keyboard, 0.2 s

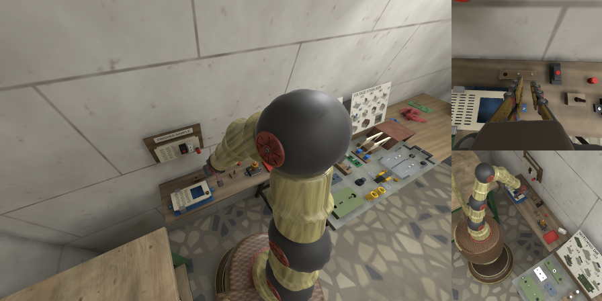R -90 727 451, -22 90 39, 87 1 48, 18. Camera 1718, 0 76 65, 100 0 0

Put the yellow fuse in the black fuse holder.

> a1 f10 w19
